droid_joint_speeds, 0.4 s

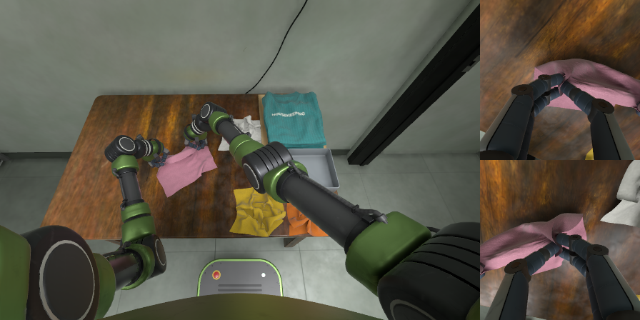R joints -30 48 26 47 -62 84, 635 189 110, 13 12 -99, 25 -96 -8, 0, tips 0 -9 145, 12 3 147, -12 3 147. L joints 22 7 94 40 -79 105, 558 334 111, 16 3 -99, 64 -77 8, 0, tips 0 9 146, 12 -4 147, -12 -4 148. Torso joints 680. Base. Head 0 60. Camera 101 2 919, 50 0 -87, 0 -100 0

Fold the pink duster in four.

[0.00, -0.02, 0.05, -0.01, -0.02, 0.02, 1.00, 0.000, 0.000, 0.000, 0.000, 0.000, 0.000, 0.000, 0.000, 0.000, 0.00, 0.00, 0.00, 0.00, 0.00, 0.00, 1.00, 0.000, 0.000, 0.000, 0.000, 0.000, 0.000, 0.000, 0.000, 0.000, 0.000, 0.000, 0.000, 0.000, 0.00, 0.00]
